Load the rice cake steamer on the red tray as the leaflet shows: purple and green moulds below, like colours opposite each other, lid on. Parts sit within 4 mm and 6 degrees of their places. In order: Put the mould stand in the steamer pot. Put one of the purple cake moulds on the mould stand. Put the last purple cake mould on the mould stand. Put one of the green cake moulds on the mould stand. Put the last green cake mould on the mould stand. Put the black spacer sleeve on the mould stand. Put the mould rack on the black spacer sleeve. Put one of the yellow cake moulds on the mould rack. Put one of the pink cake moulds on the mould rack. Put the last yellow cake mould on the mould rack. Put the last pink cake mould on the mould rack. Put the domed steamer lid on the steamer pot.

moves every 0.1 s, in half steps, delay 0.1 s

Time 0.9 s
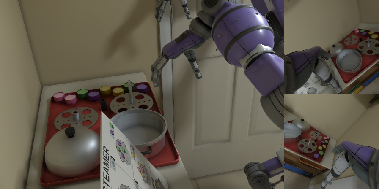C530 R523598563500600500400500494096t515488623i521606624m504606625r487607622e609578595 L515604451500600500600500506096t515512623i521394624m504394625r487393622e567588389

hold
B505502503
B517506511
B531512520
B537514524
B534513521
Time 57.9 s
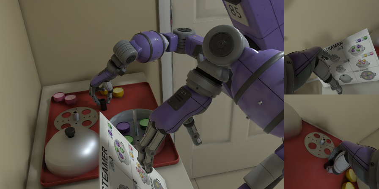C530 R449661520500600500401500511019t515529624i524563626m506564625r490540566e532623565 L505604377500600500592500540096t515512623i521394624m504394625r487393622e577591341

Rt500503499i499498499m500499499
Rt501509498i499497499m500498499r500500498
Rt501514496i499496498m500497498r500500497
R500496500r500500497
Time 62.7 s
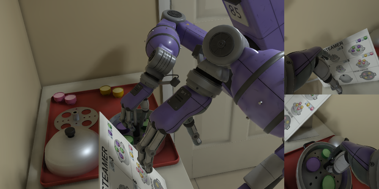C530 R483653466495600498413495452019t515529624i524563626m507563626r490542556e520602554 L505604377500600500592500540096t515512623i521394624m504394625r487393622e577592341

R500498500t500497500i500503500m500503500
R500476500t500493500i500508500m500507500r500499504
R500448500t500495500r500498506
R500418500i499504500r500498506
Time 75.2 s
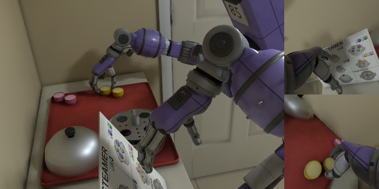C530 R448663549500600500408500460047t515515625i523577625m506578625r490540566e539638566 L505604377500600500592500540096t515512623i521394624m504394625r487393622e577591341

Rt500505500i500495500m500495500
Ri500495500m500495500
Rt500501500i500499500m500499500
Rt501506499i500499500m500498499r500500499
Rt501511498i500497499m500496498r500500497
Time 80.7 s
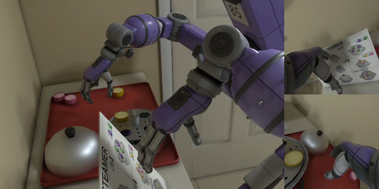C530 R450642497501600499410500457057t515511625i524582625m506583626r490540566e524607559 L505604377500600500592500540096t515512623i521394624m504394625r487393622e577591341

R424518580501498503500
R427520578499498502500
R427522578499496502500e472496478
R427524578
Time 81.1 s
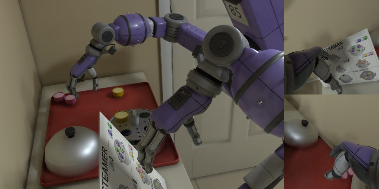C530 R434646514501600500411500455057t515511625i524582625m506583625r490540566e522606557 L505604377500600500592500540096t515512623i521394624m504394625r487393622e577591341

R427528576502498501500
R434526568502498501500
R448522554501498503500
R461518539501498503500
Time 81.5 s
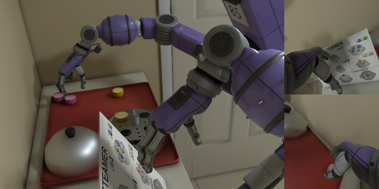C530 R420651529501600500412501453057t515511625i524582625m506583625r490540566e513605548 L505604377500600500592500540096t515512623i521394624m504394625r487393622e577592341

R477510524
hold
hold
hold
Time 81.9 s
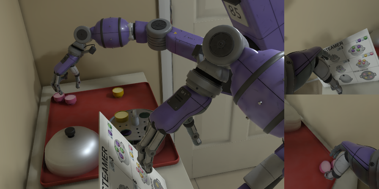C530 R414654535500600500412500452057t515511625i524582625m506583625r490540566e507607543 L505604377500600500592500540096t515512623i521394624m504394625r487393622e577592341

R498520499t500502500i500498500m500498500
R497538497t500504500
R498544499t500502500
R500534500t500503500i500498500m500499500
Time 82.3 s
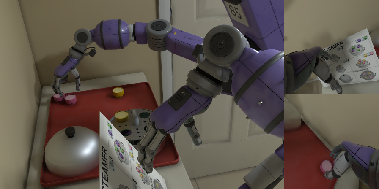C530 R414657535500600500412500452054t515513625i524581625m506581625r490540566e507608543 L505604377500600500592500540096t515512623i521394624m504394625r487393622e577592341

R500526500t500499500i500499500
R500518500t500499500i500501500
R500510500t500499500i500501500
hold
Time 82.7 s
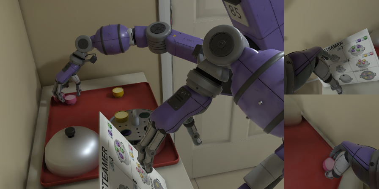C530 R414663535500600500412500452052t515513625i524580625m506581625r490540566e507610543 L505604377500600500592500540096t515512623i521394624m504394625r487393622e577592341

hold
hold
Rt500505500i500495500m500495500
hold
Rt500505500i500495500m500496500
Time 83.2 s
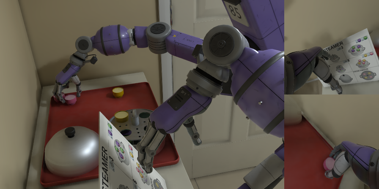C530 R414664535500600500412500452047t515515625i524578625m506578625r490540566e507611544 L505604377500600500592500540096t515512623i521394624m504394625r487393622e577592341

Rt500504500i500495500m500496500
Rt500504500i500495500m500496500
Rt500500499i500499500m500501500
Rt500505499i499499500m500499500
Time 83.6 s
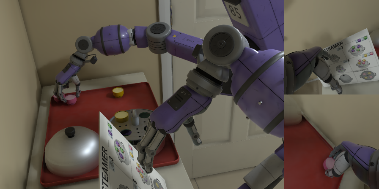C530 R414663535500600500412500452041t515518625i524573626m506574625r490540566e507610544 L505604377500600500592500540096t515512623i521394624m504394625r487393622e577592341

Rt501510498i499497499m500497499r500501498
Rt501512498i499495499m500495499r500500497
Ri500494499r500500497
R503488497500498500500t501511499i500493499m500494499r500500497
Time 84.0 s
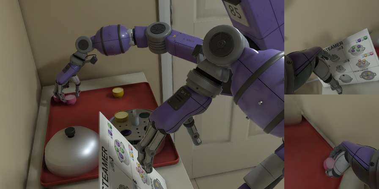C530 R414664535500600500412500452040t515520624i523574625m506575625r490540563e507610544 L505604377500600500592500540096t515512623i521394624m504394625r487393622e577592341

R508470494500494500500r500500497
R525452483500486500500r500500497
R545446467500478500500t501512498i499494499r500501497
R563444452500470500500
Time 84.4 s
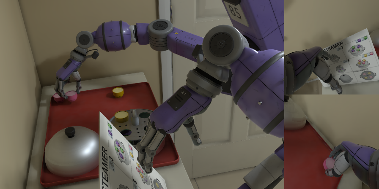C530 R417657532500600500416500446039t515519625i524573625m506574625r490540560e509608545 L505604377500600500592500540096t515512623i521394624m504394625r487393622e577592341

R574448445500468500500r500501498
R576454444501468498500
R580456441499466497500r500501498
R577460442499466497500
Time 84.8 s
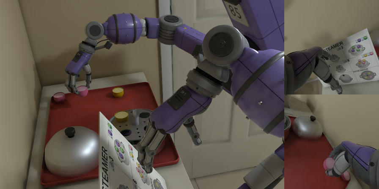C530 R432646521499600501430500429039t515519625i524573625m506574625r490542557e518607554 L505604377500600500592500540096t515512623i521394624m504394625r487393622e577592341

R580462439498466499500
R582466439501468498500
R582468439501468498500
R583468438499466497500
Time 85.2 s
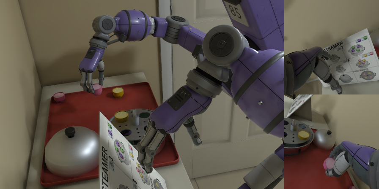C530 R449639508499600501448500414039t515519625i524573625m506574625r490542556e524609559 L505604377500600500592500540096t515512623i521394624m504394625r487393622e577592341

R583472438499466497500
R583476438499466497500
R585478436499466497500
R586484434499466497500
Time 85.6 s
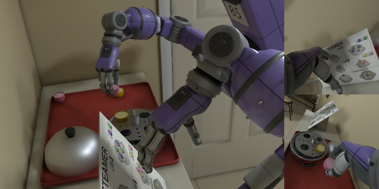C530 R466633495499600501471500404039t515519625i524573625m506574625r490542556e526610560 L505604377500600500592500540096t515512623i521394624m504394625r487393622e577592341

R585490436499468497500
R583500438499468497500
R577514442498470499500
R560528455498474499500
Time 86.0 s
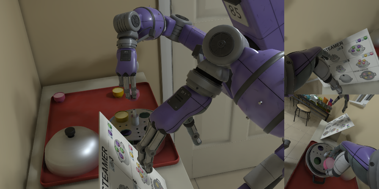C530 R483632482499600501493501400039t515519624i524573625m506574625r490542556e526608560 L505604377500600500592500540096t515512623i521394624m504394625r487393622e577592341

R537538473499478497500
R515532486499486497500
R506518496
hold
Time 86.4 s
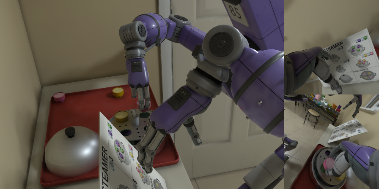C530 R490638477500600500506500400039t515519624i524573625m506574625r490542556e525608560 L505604377500600500592500540096t515512623i521394624m504394625r487393622e577592341

hold
hold
R500514500
R500530500
R500536500
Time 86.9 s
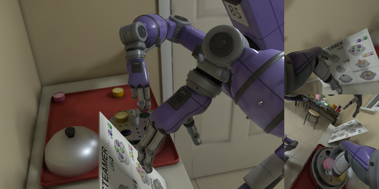C530 R490639477500600500506500400039t515519625i524573625m506574625r490542556e525609560 L505604377500600500592500540096t515512623i521394624m504394625r487393622e577592341

R500528500
R500520500
R500514500
R500508500
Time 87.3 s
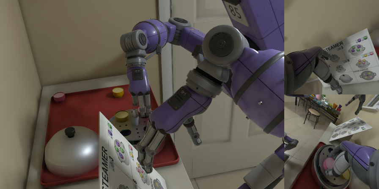C530 R490646477500600500506500400039t515519625i524573625m506574625r490542556e526612561 L505604377500600500592500540096t515512623i521394624m504394625r487393622e577592341

hold
hold
R500502500t501509499i499496500m500496499r500501500
R500504500t500503500i500499500m500499500r500501500
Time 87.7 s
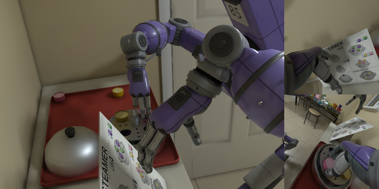C530 R490647477500600500506500400039t515519625i524573625m506574625r490542556e526612561 L505604377500600500592500540096t515512623i521394624m504394625r487393622e577592341

Rt500499500i500501500m500501500r500499500
Rt500499500m500501500r500499500
Rt500498500i500502500m500502500
R500496500t500498500i500503500m500503500
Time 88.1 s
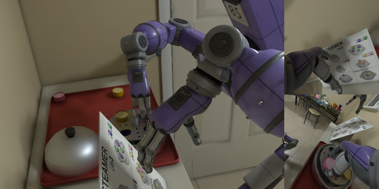C530 R490647477500600500506500400043t515517625i524575626m506576625r490542556e526612561 L505604377500600500592500540096t515512623i521394624m504394625r487393622e577592341

R500478500t500495500i500506500m500506500r500500502
R499454504500502500500t500494500i500507500m500506500r500499505
R492434518500512500500r500498506
R483428538500520500500i500502500r500498506
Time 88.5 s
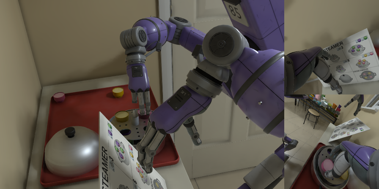C530 R490641478500600500505500400054t515512625i524581626m506582625r490541559e526611561 L505604377500600500592500540096t515512623i521394624m504394625r487393622e577592341

R473444567500524500500r500499505
R464470587500526500500
R459496596501526498500
R458512598503526499500
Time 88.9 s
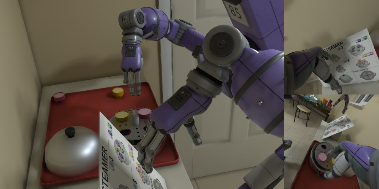C530 R484631492500600499487499401057t515511625i524582626m506583625r490540565e529614563 L505604377500600500592500540096t515512623i521394624m504394625r487393622e577592341

R458522598502526501500
R458530598502526501500e523542512
R459536594502526501500e524534510
R459542594502526501500
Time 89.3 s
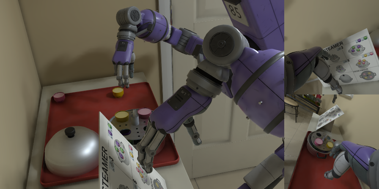C530 R476636513500600499469499405057t515511625i524582626m506583625r490540565e534625566 L505604377500600500592500540096t515512623i521394624m504394625r487393622e577591341

R460546592502526501500r500500501
R461548590502526501500
R465550583502524501500
R468550576502522501500
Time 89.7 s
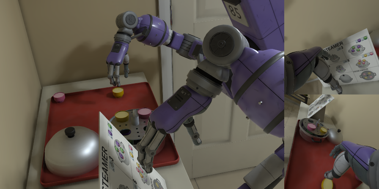C530 R468645531500600499452499413057t515511625i524582626m506583625r490540566e539631567 L505604377500600500592500540096t515512623i521394624m504394625r487393622e577592341

R473544560502520501500
R481534544502514501500
R490520524502508501500
hold
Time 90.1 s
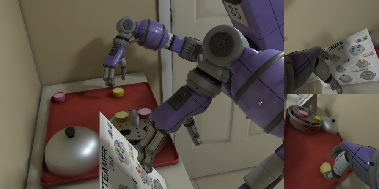C530 R463653543500600499441500419057t515511625i524582626m506583625r490540566e541635568 L505604377500600500592500540096t515512623i521394624m504394625r487393622e577592341

hold
hold
R498518499t500501500m500499500
R498536499t500505500i500497500m500497500r500500499
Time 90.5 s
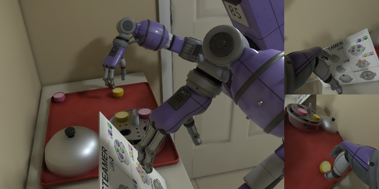C530 R463654543500600500441500419057t515511625i524582626m506583625r490540566e541635568 L505604377500600500592500540096t515512623i521394624m504394625r487393622e577592341

R498542499t500502500i500498500m500498500
R500536500t500502500m500498500
R500526500
R500518500r500500501e508498503
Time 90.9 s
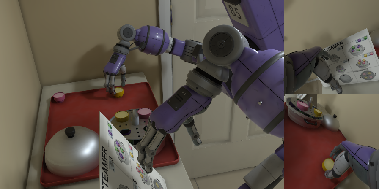C530 R462662543500600500441500419052t515514625i524580626m506580625r490540565e542638568 L505604377500600500592500540096t515512623i521394624m504394625r487393622e577592341

R500508500e503492503
R500502500m500501500e502498501
hold
Rt500499500
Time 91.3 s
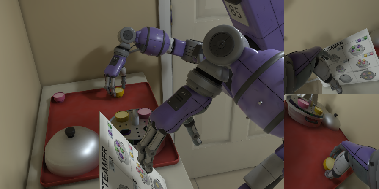C530 R462663543500600500441500419052t515514625i524580626m506580626r490540566e543638568 L505604377500600500592500540096t515512623i521394624m504394625r487393622e577591341

Rt500503500i500497500m500497500
Rt500505500i500495500m500495500
Ri500495500m500495500
Rt500505500i500494500m500495500
Rt500504500i500494500m500495500
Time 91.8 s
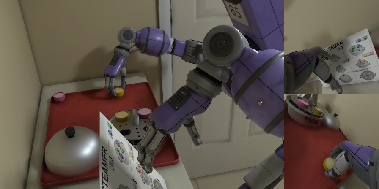C530 R462663543500600500441500419044t515518625i524576626m506576625r490540566e543638568 L505604377500600500592500540096t515512623i521394624m504394625r487393622e577591341

Rt500501500i500499500m500499500
Rt500506499i499498499m500498499r500500499
Rt501511498i499496499m500497499r500500497
R501498498t501513497i499494499m500495498
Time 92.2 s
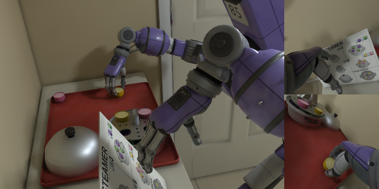C530 R462663543500600500441500419041t515519625i524574626m506574626r490540566e543638568 L505604377500600500592500540096t515512623i521394624m504394625r487393622e577591341

R503480491m500494498r500500497
R507458479i499492499m500493498r500500497
R515440456t500512498r500500497
R525432434r500500497
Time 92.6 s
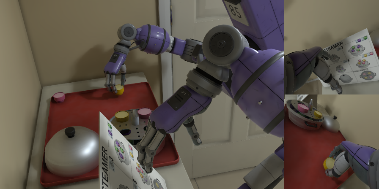C530 R463658540500600500441500419039t515519624i524573626m506574625r490540562e543637568 L505604377500600500592500540096t515512623i521394624m504394625r487393622e577591341

R531430422
R530434417i500494499r500501497
R532438414
R532438412
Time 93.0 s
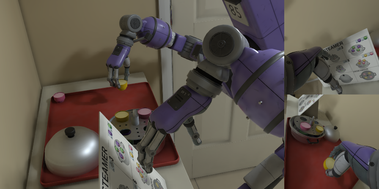C530 R469644524500600501441500420039t515519624i524573626m507574625r490541558e540634568 L505604377500600500592500540096t515512623i521394624m504394625r487393622e577591341

R535440411t502513498r500501498
R533444410
R534448408
R535450404r500502500
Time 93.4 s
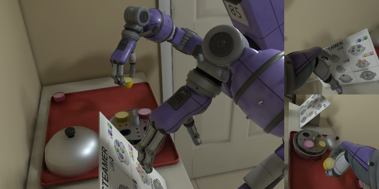C530 R476631505500600501441500420039t515519624i524573626m507574625r490542556e535625566 L505604377500600500592500540096t515512623i521394624m504394625r487393622e577591341

R538454403
R538458401
R539468399
R538480397e467430461
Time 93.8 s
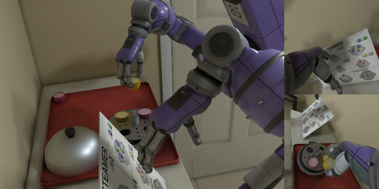C530 R484622485500600501441500420039t515519624i524573626m507574625r490544556e529611563 L505604377500600500592500540096t515512623i521394624m504394625r487393622e577591341

R538502397
R536524400
R529552421
R521574446
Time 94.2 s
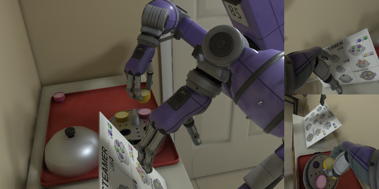C530 R492624464500600501441501419039t515519624i524573626m507574625r490544556e523597554 L505604377500600500592500540096t515512623i521394624m504394625r487393622e577592341

R510576472498498499500
R504562489
R501536496
hold
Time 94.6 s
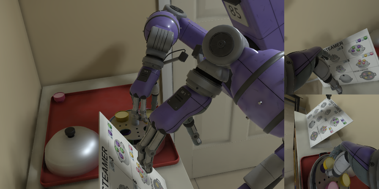C530 R494638458500600501441501419039t515519624i524573626m507574625r490544556e519597552 L505604377500600500592500540096t515512623i521394624m504394625r487393622e577592341

hold
R499500502
R499502502
R499516502
R500530500
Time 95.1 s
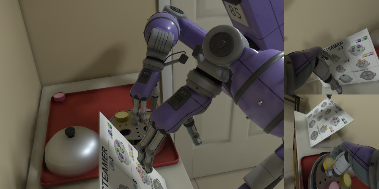C530 R494639458500600500441500419039t515519624i524573626m507574625r490544556e519597552 L505604377500600500592500540096t515512623i521394624m504394625r487393622e577592341

R500534500
R500528500
R499520502
R500514500
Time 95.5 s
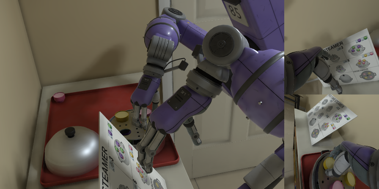C530 R494645458500600500441500419039t515519624i524573626m507574625r490544556e519599552 L505604377500600500592500540096t515512623i521394624m504394625r487393622e577592341

hold
R500502500
hold
hold
R500502500t501506499i499497499m500497499
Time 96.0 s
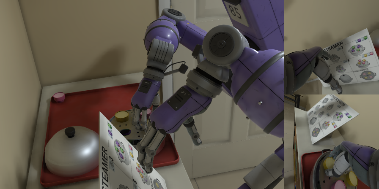C530 R494647458500600500441500419039t515519624i524573626m507574625r490544556e519600553 L505604377500600500592500540096t515512623i521394624m504394625r487393622e577592341

R500504500t500501500i500499500m500499500
Rt500499500i500501500m500501500
Rt500499500i500502500m500502500
Rt500498500i500503500m500503500
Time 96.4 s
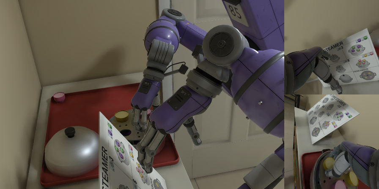C530 R494647458500600500441500419043t515517624i524575626m507575625r490544556e519600553 L505604377500600500592500540096t515512623i521394624m504394625r487393622e577592341

R498496499t500498500i500503500m500503500
R497476501500502500500t500493500i500508500m500506500r500498504e499498497
R491456508500506500500t500495500i500506500r500497506
R466456531500516500500r500497507
R439468555500526500500r500499505
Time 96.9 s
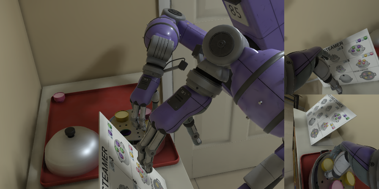C530 R493642459500600500440500420054t515512624i524582626m507581625r490542560e519600553 L505604377500600500592500540096t515512623i521394624m504394625r487393622e577591341

R421484570500532500500r500500504
R415494576502536501500
R414502578502536501500
R415506576502534501500
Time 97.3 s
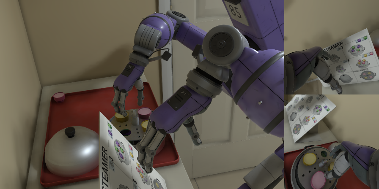C530 R478638472500600500424500435056t515511624i524582626m507582625r490540566e523604557 L505604377500600500592500540096t515512623i521394624m504394625r487393622e577591341

R413510576502534501500
R413512576501534503500
R415514576499536502500
R414514578499536502500
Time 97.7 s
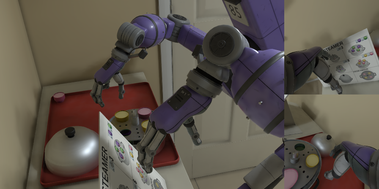C530 R460640488501600500411501455056t515511624i524582626m507582625r490541566e524608559 L505604377500600500592500540096t515512623i521394624m504394625r487393622e577591341

R415514574502534501500e488500492
R413516574502534501500
R413518576501536503500
R415518576501536503500
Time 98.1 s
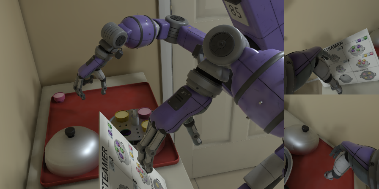C530 R443643504501600500402501479056t515511624i524582626m507582625r490541566e522608558 L505604377500600500592500540096t515512623i521394624m504394625r487393622e577591341

R413520576501534503500
R413520574501534503500
R413522574501536503500
R416522573501534503500
